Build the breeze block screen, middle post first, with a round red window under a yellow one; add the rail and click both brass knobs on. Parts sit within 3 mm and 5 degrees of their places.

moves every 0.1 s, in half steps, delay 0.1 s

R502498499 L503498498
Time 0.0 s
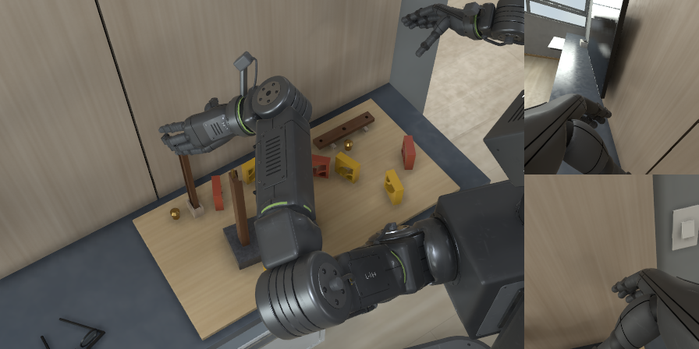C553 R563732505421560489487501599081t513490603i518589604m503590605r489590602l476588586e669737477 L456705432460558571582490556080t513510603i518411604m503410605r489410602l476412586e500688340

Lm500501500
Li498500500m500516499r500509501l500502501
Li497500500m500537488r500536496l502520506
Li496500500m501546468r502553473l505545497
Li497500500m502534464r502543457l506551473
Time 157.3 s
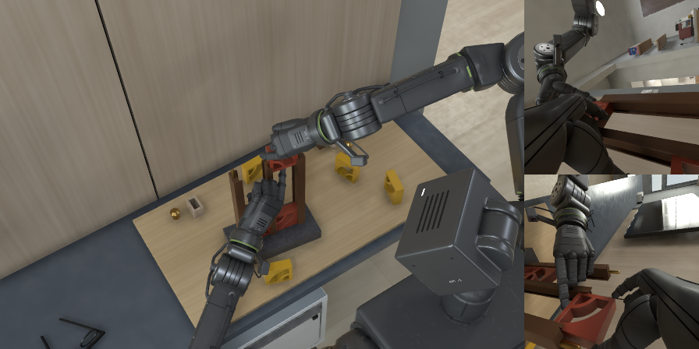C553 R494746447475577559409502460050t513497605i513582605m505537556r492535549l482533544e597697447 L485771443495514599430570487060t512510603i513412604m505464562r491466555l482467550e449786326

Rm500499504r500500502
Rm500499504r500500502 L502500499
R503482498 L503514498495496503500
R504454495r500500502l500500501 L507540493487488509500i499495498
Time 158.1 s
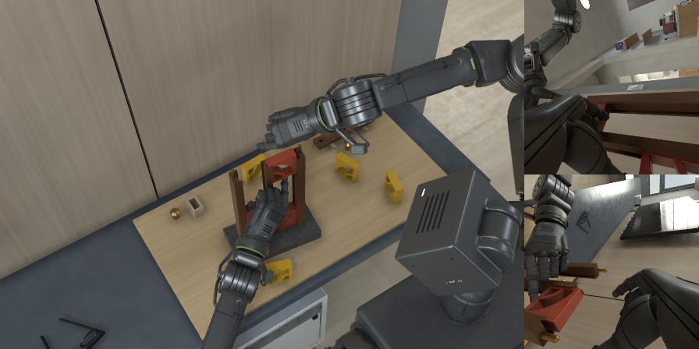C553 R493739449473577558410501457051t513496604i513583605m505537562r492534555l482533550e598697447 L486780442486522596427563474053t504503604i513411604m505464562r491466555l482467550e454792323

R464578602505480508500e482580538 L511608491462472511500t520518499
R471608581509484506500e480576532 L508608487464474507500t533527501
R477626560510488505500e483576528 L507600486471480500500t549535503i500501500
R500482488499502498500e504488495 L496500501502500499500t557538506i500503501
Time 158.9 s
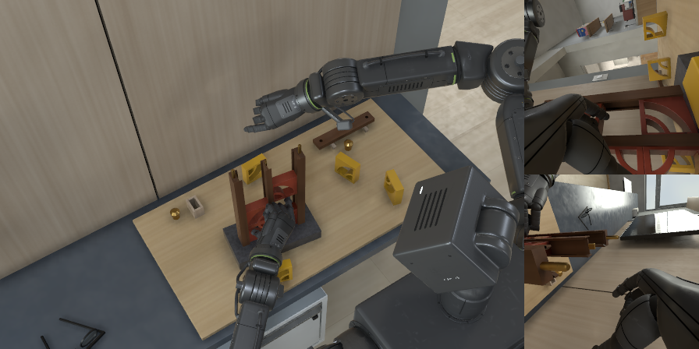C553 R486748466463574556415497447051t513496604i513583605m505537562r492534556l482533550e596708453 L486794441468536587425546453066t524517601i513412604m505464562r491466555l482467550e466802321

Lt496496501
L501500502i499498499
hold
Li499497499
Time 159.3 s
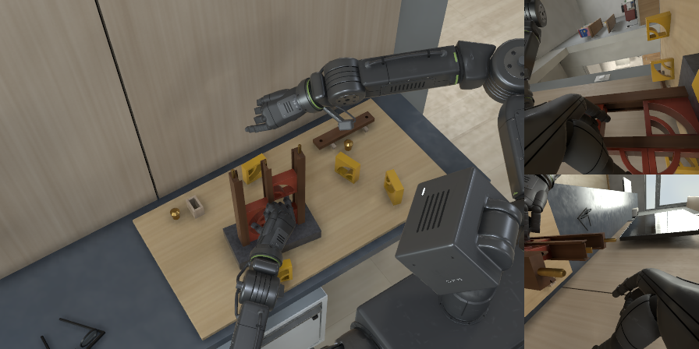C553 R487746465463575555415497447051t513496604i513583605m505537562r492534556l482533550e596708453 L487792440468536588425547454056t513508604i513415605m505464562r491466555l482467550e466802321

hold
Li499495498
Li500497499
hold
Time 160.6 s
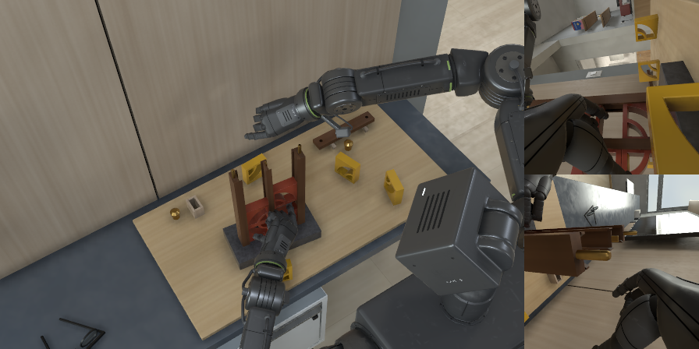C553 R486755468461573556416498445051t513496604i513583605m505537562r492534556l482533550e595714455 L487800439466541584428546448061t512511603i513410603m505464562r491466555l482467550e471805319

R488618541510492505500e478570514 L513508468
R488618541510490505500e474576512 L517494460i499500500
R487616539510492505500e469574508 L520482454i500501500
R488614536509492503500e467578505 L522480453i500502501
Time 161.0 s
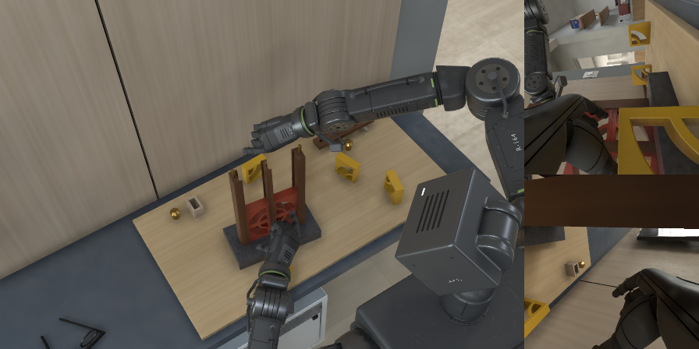C553 R483778476456568558420499440051t513496604i513583605m505537562r492534556l482533550e591725458 L489804435465543583429545446062t512511603i513409603m505464562r491466555l482467550e474806314

R489598531507494503500e474570500 L515482464
R493578522e480564499 L509490480
R496546512e487544499
R498522504501500502500e494526499
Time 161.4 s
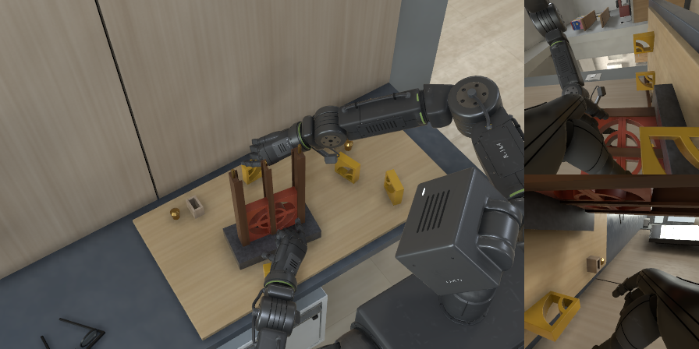C553 R481795482452565559422500437051t513496604i513583605m505537562r492534556l482533550e586737458 L492802429465543583429545446061t512511603i513410604m505464562r491466555l482467550e476805309

Re497510499
hold
hold
hold
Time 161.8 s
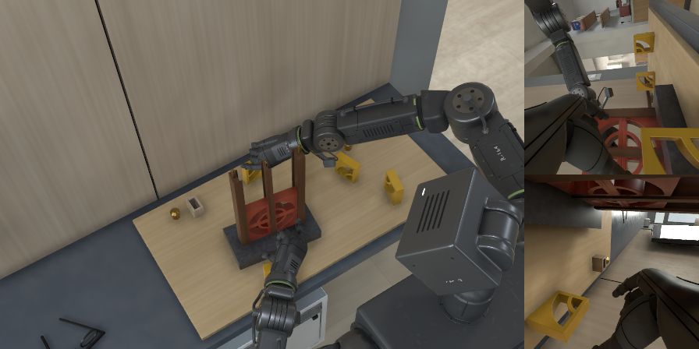C553 R480798483452564559422500437051t513496604i513583605m505537562r492534556l482533550e586740458 L492802429465543583429545446061t512511603i513411604m505464562r491466555l482467550e476806309

hold
hold
hold
R499498496
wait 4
R497514502500504500500t500501500i500499500e493514497
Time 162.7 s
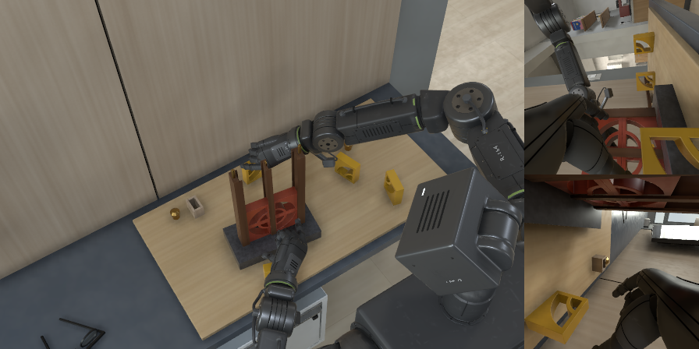C553 R480798482452564559422500437051t513496604i513583605m505537562r492534556l482533550e585740458 L492802429465543583429545446061t512511603i513411604m505464562r491466555l482467550e476805309

R493534507500508500500e482532495
R486550512500510500500e476550492
R485554514500510500500t500503500i500497500e481560489
R488550515t500505500i500495500e481560489
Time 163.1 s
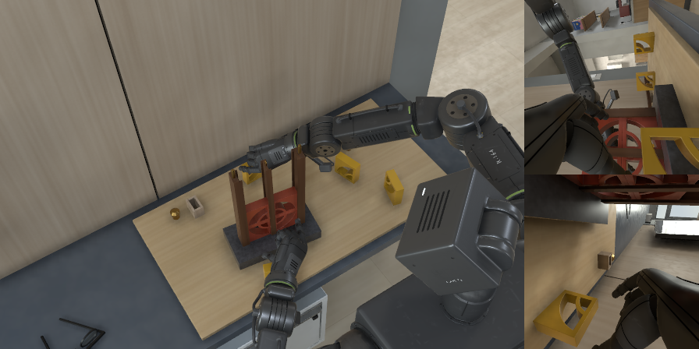C553 R478804484454565561420500440050t513497605i513582605m505537562r492534556l482533550e583744457 L492802429465543583429545446061t512511603i513411604m505464562r491466555l482467550e476805309

R492540513501504502500t499505500i499495500e483552489
R495526508t499505500i499495500e490534492
Rt500505500i500495500e492518495
Ri500495500
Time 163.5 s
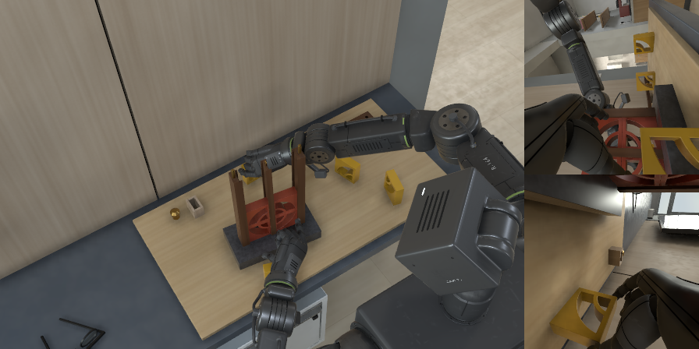C553 R477810486456564562418500442040t512503605i512575605m505537562r492534556l482533550e581753456 L492802429465543583429545446061t512511603i513411604m505464562r491466555l482467550e476805309

Rt501500500i500499500
Rt500507500i500493500m500500499r500500499
Rt500514500i501486500m500500497r500500497l500500498
Rt501519499i502481499
Rm500500497
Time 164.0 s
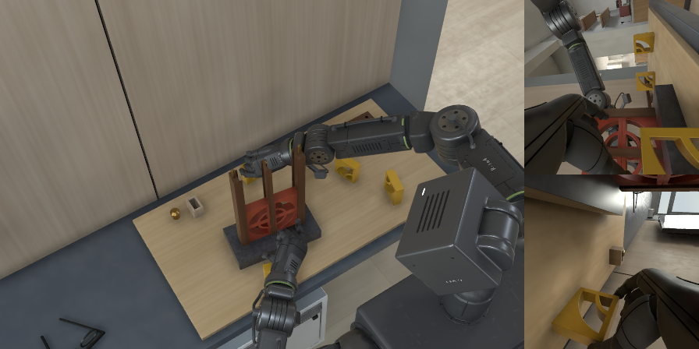C553 R476810486456564562418500442037t512505605i512573605m505537560r492534554l482533549e581753456 L492802429465543583429545446061t512511603i513411604m505464562r491466555l482467550e476805309

R502482496t501520498i501481498m500500497r500500498l501500498 L503492501503500493500
R504454495r500500498 L506482501510500482500
R506418491500502500500m500500497r500500498l500500498 L507472503515500471500
R514390481500504500500 L508466502519500464500
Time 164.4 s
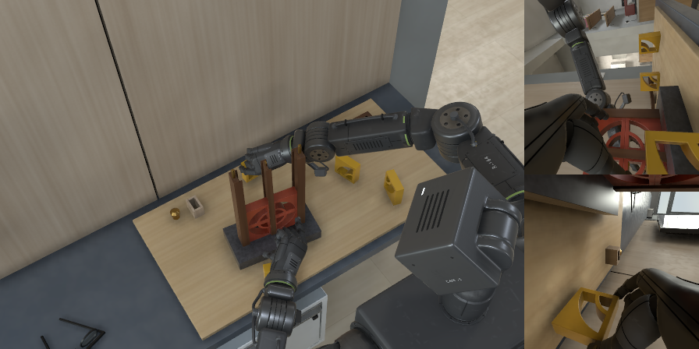C553 R477807486456564562418500442037t513505605i512572605m505537557r492534551l483533547e581752456 L492800429467543584432551448061t512511603i513411604m505464562r491466555l482467550e476806309

R520372472500506500500t500519498i502481498m500500498r500500498l500500498 L508464505523500461500
R523364466500506500500m500500498r500500498 L508464505524500460500
R525362465500506500500 L509464506524500460500
R526362464500508500500m500501498r499501498l500501499 L509464503522500460500
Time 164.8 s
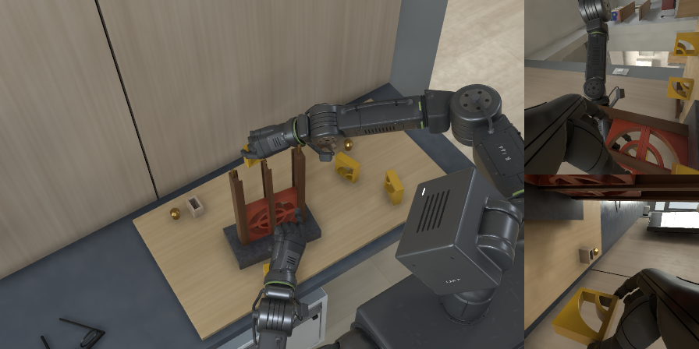C553 R479789483457564564417500444037t513505604i512572605m505537555r492534549l482533545e588742458 L494795430476539589443568454061t512511603i513411604m505464562r491466555l482467550e480807309

R525362462500508500500 L509464503522500460500
R526362459500508500500 L509464503522500460500
R526366452500508500500e522428493 L509464506524500460500
R528370441500508500500r500501499l500501499e520426490 L509466506524500460500
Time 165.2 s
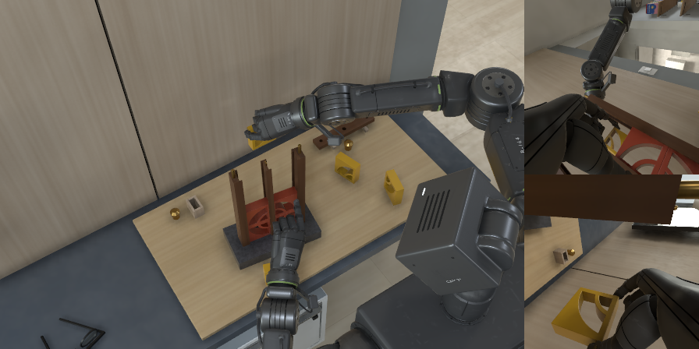C553 R483766477460564566414500448037t513505604i512572605m505538553r491535548l482534544e594732459 L495789431484533593461585464061t512511603i513411604m505464562r491466555l482467550e485810310

R529380427500510500500 L510466505524500460500
R530390414500512500500 L510466505522500460500
R529402402500514500500 L509466503521500462500
R531410394499514498500 L508468505519500464500
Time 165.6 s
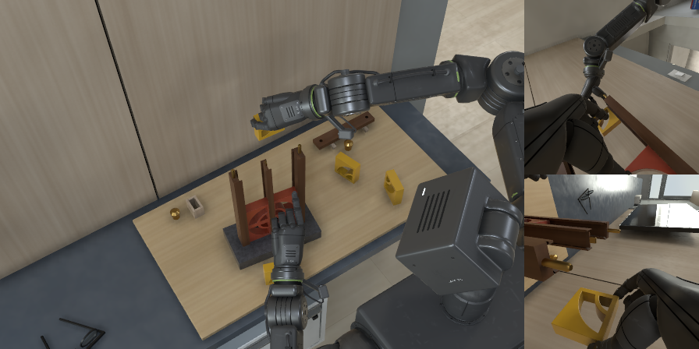C553 R488743465464564568411500454037t512505604i512572605m505538553r491535547l482535543e597720457 L497782432492522597486596477061t512511603i513411604m505464562r491466555l482467550e492812312

R528438400499512498500 L507474503517500472500
R526476416e496464486
R518504440500504500500 L503494501505500492500
L502498499
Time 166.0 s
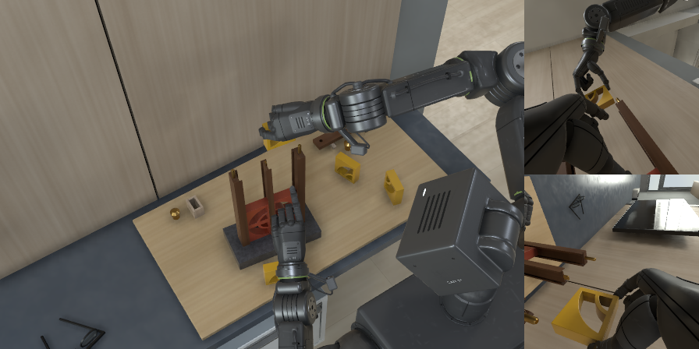C553 R493734449469564570408500460037t512505604i512572605m505538553r491535547l482535543e597711454 L498778433494514599500599486061t512511603i513411604m505464562r491466555l482467550e498814315

R505506485
hold
hold
hold
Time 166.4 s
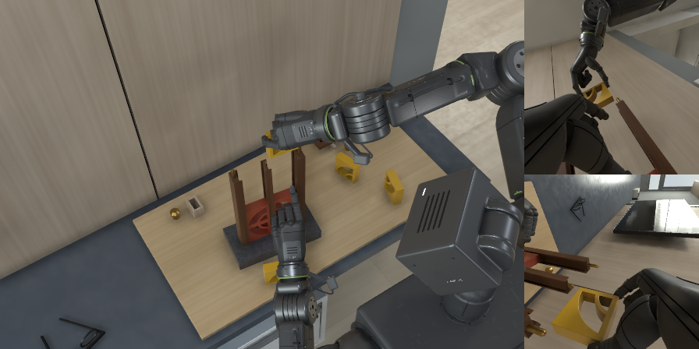C553 R494735447469564570408500460037t512505604i512572605m505538553r491535547l482535543e597710454 L498778433494514599501599486061t512511603i513411604m505464562r491466555l482467550e499814315

hold
hold
R502500499
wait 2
R500512500497502499500 L493492519
R501522502496504498500 L485486539
R501530502 L479482552
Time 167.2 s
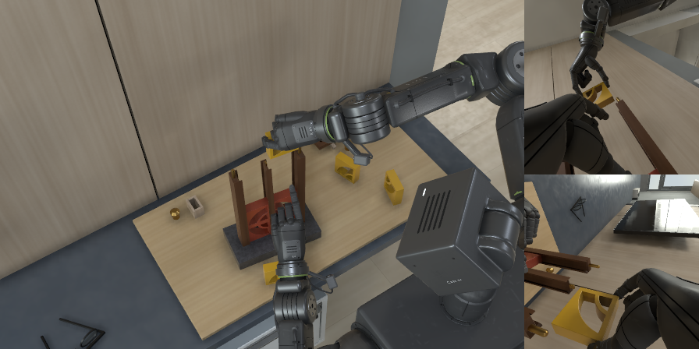C553 R494737447470565570408499461037t512505604i512572605m505538553r491535547l482535543e597711454 L498778435494514599501599486061t512511603i513411604m505464562r491466555l482467550e499814316

R500530500 L479482552
R501522497 L484486534
R499514496
R499512496
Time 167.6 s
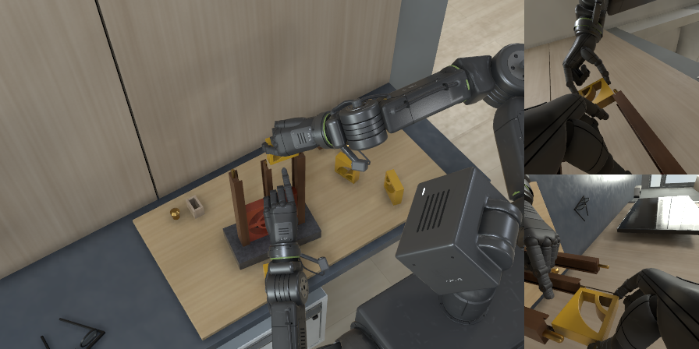C553 R494741447471566570408500462037t512505604i512572605m505538553r491535547l482535543e596713455 L494775443495514599501599486061t512511603i513411604m505464562r491466555l482467550e497815325

R499516496 L502498499
R501526497
R502530499
R502522499
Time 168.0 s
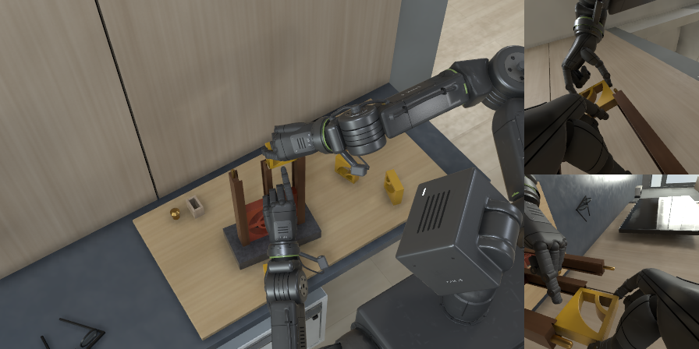C553 R494745447471566570408500462037t512505604i512572605m505538553r491535547l482535543e596715455 L494775443494514599501599486061t512511603i513411604m505464562r491466555l482467550e497815326

R501512497
hold
hold
hold
R502498499
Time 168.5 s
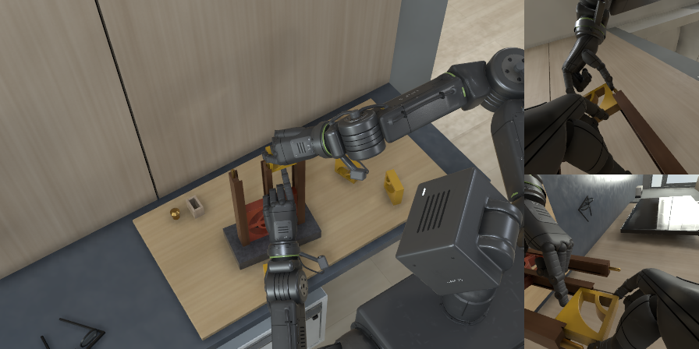C553 R494747447471566570408500462037t512505604i512572605m505538553r491535547l482535543e595717456 L494775443494514599501599486061t512511603i513411604m505464562r491466555l482467550e497815326

hold
L501500497
hold
L499500498
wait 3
Rt500515499i501486499r500501500
Rt500505500i500495500r500501500
Rt500499500i500501500r500499500
Rt500499500i500501500r500499500 L501500497
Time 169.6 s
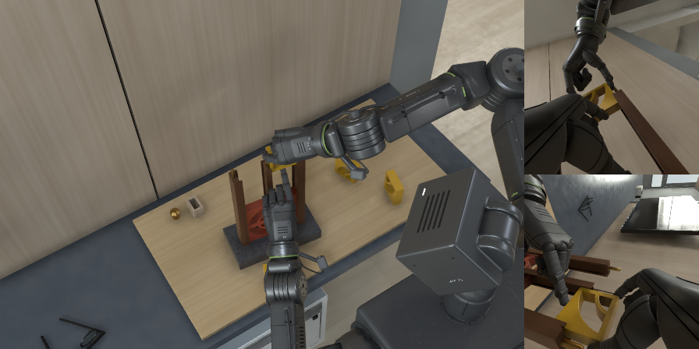C553 R494747447471566570408500462038t512505604i512573605m505538553r492536547l482535543e596717456 L494775443494514599501599486061t512511603i513411604m505464562r491466555l482467550e496815326

Rt500498500i500501500
Rt500498500i500502500
Rt500495500i500506500m500500501r500500501l500499501
Rt500493500i500508500m500499505r500498502
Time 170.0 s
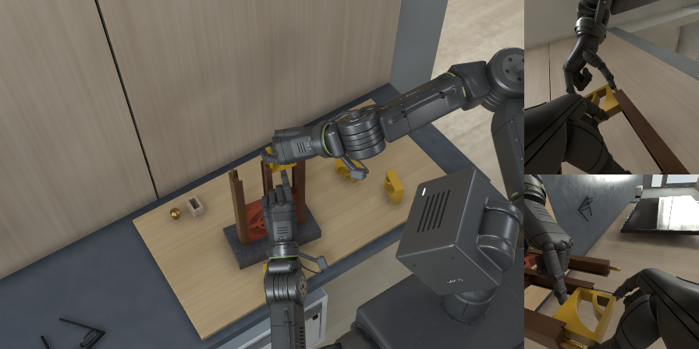C553 R494747447471566570408500462042t513502604i512576605m505538553r492535547l482535543e596717456 L494775443494514599501599486061t512511603i513412604m505464562r491466555l482467550e496815326

Rt500495500m500498506r500499505l500498504
Rm500499506l500499503
Rm500500505r500500503l501498503
Rr500500502l501499502
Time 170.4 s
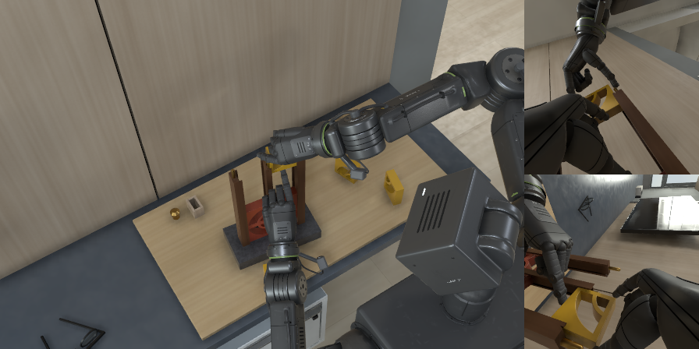C553 R494747447471566570408500462051t513496604i512583605m505536560r492534552l481533546e595717456 L494775443494514599501599486061t512511603i513412604m505464562r491466555l482467550e496815326

R501494497r500500502l501499502 L503504498
R506468494 L504530495493492500500i500498499
R513438491t500497500i500502500r500500502l500500501 L506560491483484499500i501498499
R539412501499498503500t500493499i500506499e546460487 L510584489476476496500
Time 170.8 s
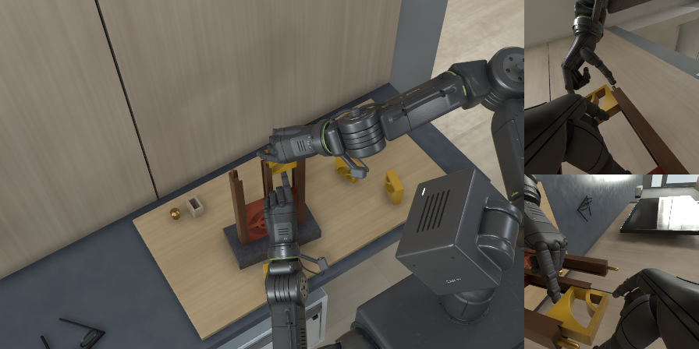C553 R494745447471566570408500462052t513496604i512583605m505536562r492534554l482532549e596716456 L494778443492516598501599484060t512511603i513413604m505464562r491466555l482467550e497815325

R566402514498496504500l500501501 L511594488473472496500
R591400529499496506500t500497499 L510582489479478497500i500495498
R602402539499496506500 L510564489i500494498
R604404542499496506500 L509536480493494500500
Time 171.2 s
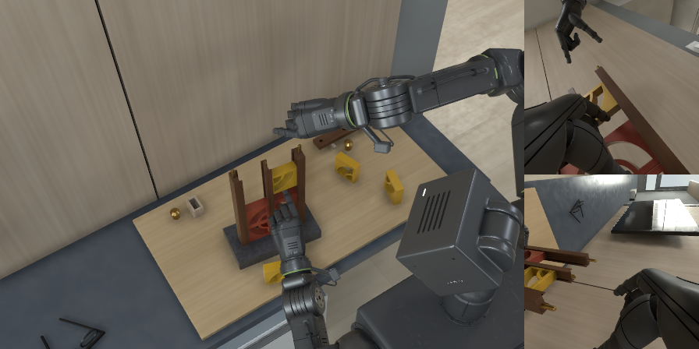C553 R505729449468565569408498460059t513490603i512587605m505536562r492534555l482533550e606710454 L495793441480529593506596472060t512511603i513414605m505464562r491466555l482467550e514816321

R597412539498496504500 L510514472i499494498
R570436526 L508502476
R538466514498498501500 L506498484e518496491
R511488502 Li500501500e520498501
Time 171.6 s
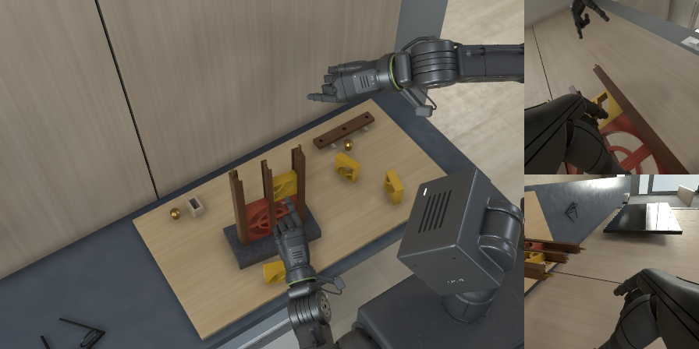C553 R519716455465565567409495458060t513490603i512587604m505536562r492534555l482533550e623711451 L497796437478531592507595470062t512511603i513409603m505464562r491466555l482467550e517815317

Li500502501
Le520498506
R501498497 Le523496506
hold
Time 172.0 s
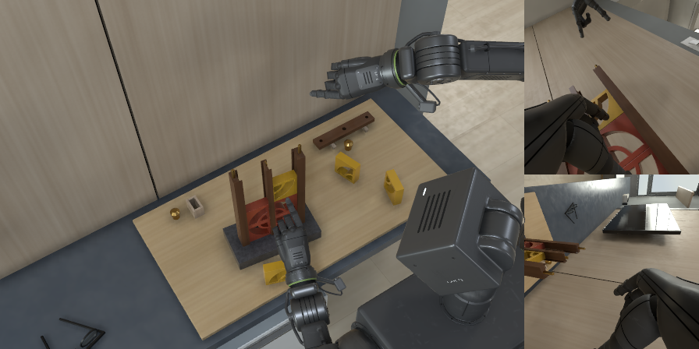C553 R520715456465566567410495458060t513490603i512587604m505536562r492534555l482533550e624711450 L497796437478531593507595470061t512511603i513411604m505464562r491466555l482467550e520815317

Le524496508
L499498498e527496509
R501498497 L499498496t500496502i500502501e532496508
R517482504 L514486477498502497500t500493502i500505502
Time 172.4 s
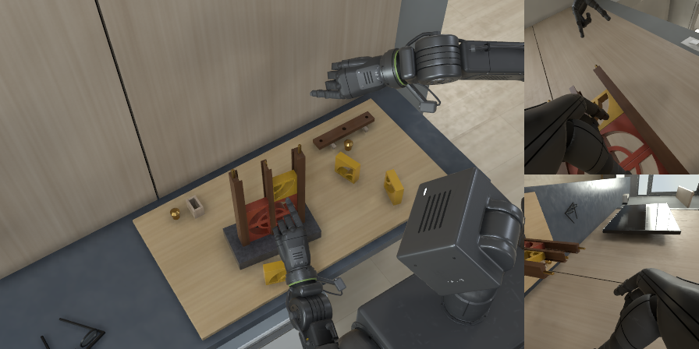C553 R520715456465566567410495458060t513490603i512587604m505536562r492534555l482533550e624711450 L497796437478531592507595470061t512511603i513411604m505464562r491466555l482467550e524814318

R534468511499500503500e528498489 L530472459494504494500
R534466511 L545462463487510487500
L555462486480516480500t500495501i500504501
L559466507474522474500t500499500i500499500
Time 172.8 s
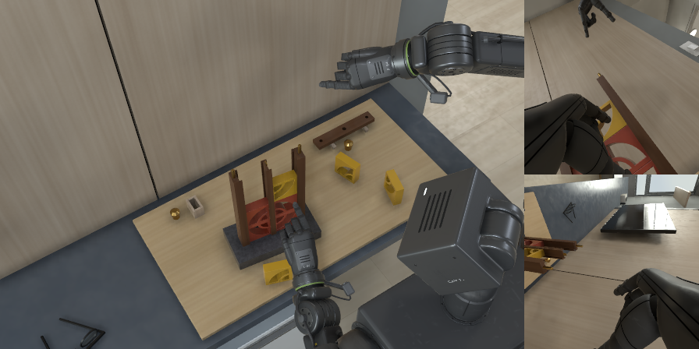C553 R524711458464565567410494458060t513490603i512587604m505536562r492534555l482533550e627711449 L501793432481535592509594466051t512504605i513417606m505464562r491466555l482467550e524813313

L560472516470524472500t500497500i500501500
L561474517467524471500t500491501i500508501m500500498r500500498l500500498
L564472518467524471500t500483501i500516502m500500497
L564472518467524471500t500503500i500494499m500500501r500500501l500500501
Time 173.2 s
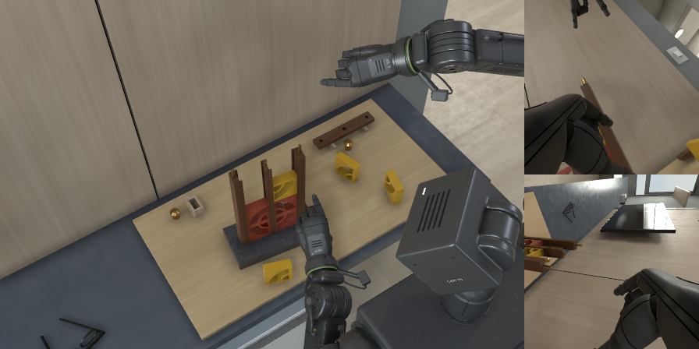C553 R524711458464566566410493458060t513490603i512587604m505536562r492534555l482533550e628711449 L513788435501553585519583448039t512497606i513427608m505463561r491466554l482467549e503815317

R502498496 L564472521469524470500t500501500i500494499m500500501r500500501l500500501e453496593
L562476522469524470500t500512498i500487497m500500502r500500502l500500501e448488600
L560478526469524470500e440478606
L554486532468522469500e438468607
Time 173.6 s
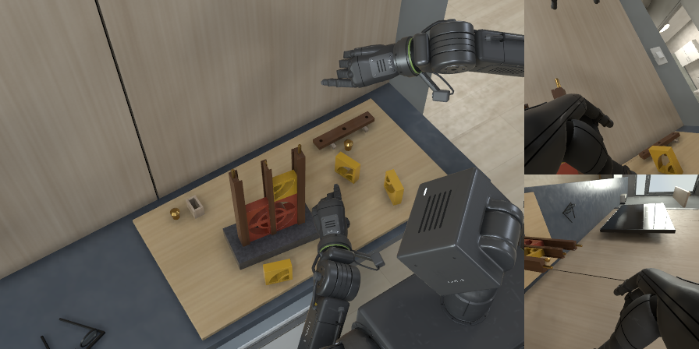C553 R525711458464565567410493458060t513490603i512587604m505536562r492534555l482533550e628711449 L523784438520564574524570433041t512498606i513425607m505464562r491466555l482467550e495814332

L550494537468520469500e442462605
L546504544467516467500e447456599
L543512551467514467500e455452592
L537520557465512468500e476458580
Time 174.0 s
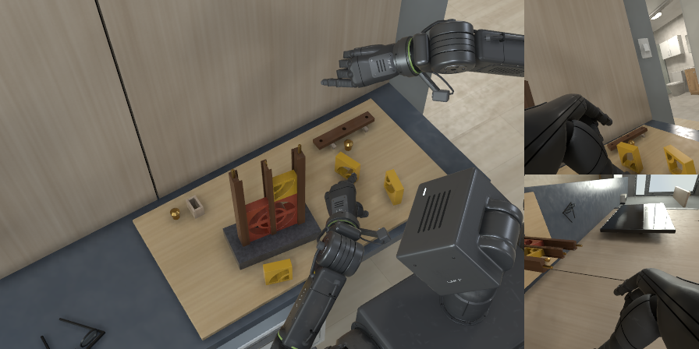C553 R525711458464565567410493458060t513490603i512587604m505536562r492534555l482533550e628711449 L533783444540571558526552418049t513504604i513421607m505464562r491466556l482467550e485809349

L534528564465512468500e497468569
L532534567467510467500e499468565
L530540571465508465500e500466562
L528544572465506465500e508468559
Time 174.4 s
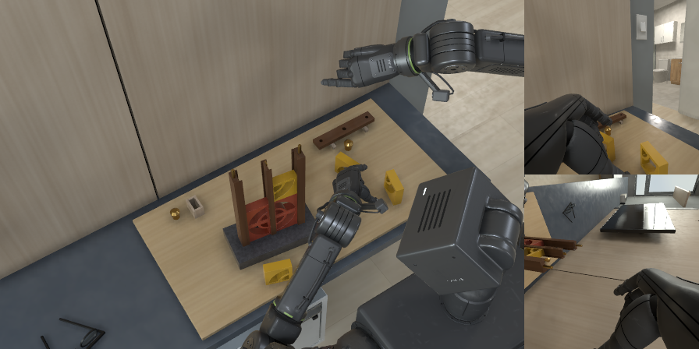C553 R525711458464565567410493458060t513490603i512587604m505536562r492534555l482533550e628711449 L540789455559572537528526407049t513504604i513421607m505464562r491466556l482467550e483803362

L527546571467506467500
L529552560474504474500
L528552544484502482500
L522540524491500489500
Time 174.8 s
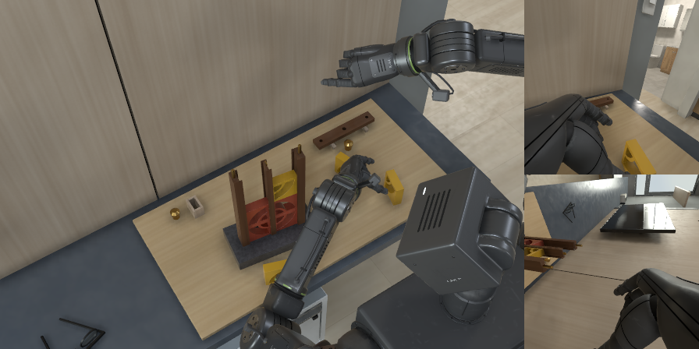C553 R525711458464565567410493458060t513490603i512587604m505536562r492534555l482533550e628711449 L546797466572566522527503404049t513504604i513421607m505464562r491466556l482467550e485798371

L511522510497500495500
hold
hold
hold
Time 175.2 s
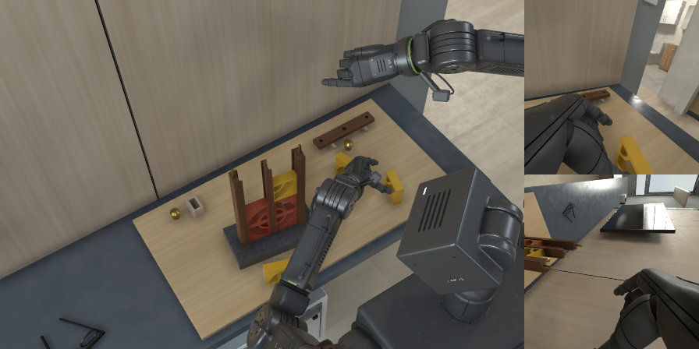C553 R525710458464565567410493458060t513490603i512587604m505536562r492534555l482533550e628711449 L548801468574565520526499404049t513504604i513421607m505464562r491466556l482467550e489798373

hold
hold
hold
hold
R498498497
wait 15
L512512500t500499500i500497498
L524526504t500494501i500498500r500500499
L535538506t500499500i500495498
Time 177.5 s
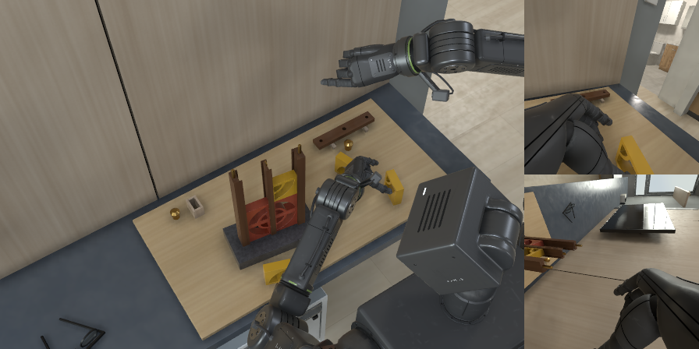C553 R525710458464565567410493458060t513490603i512587604m505536562r492534555l482533550e628711449 L549802468574564520527500404048t513503604i513421607m505464562r491466556l482467550e489798373

L538540506t500497500i500497499e520502506
L535538506t500492501i500505501m500500498r500500499l501500499e508494509
L529530505t500496500i500503500m499500500r500500501l501500500e497488514
L518518502t500497499m500500501r500500501l500500501e496490512
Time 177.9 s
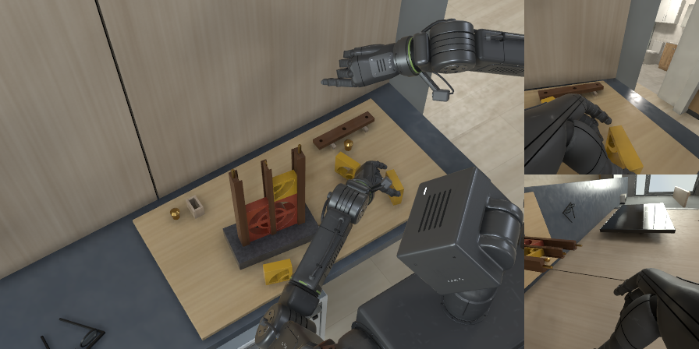C553 R525710458464565567410493458060t513490603i512587604m505536562r492534555l482533550e628711449 L554808470574565520527500404045t513499605i513419606m505464562r491466555l482467549e493799374

Lt500499499m500500501e497494507
R499498496 Lt500497500i500501499
Lt500495500i500503499
Li500504500
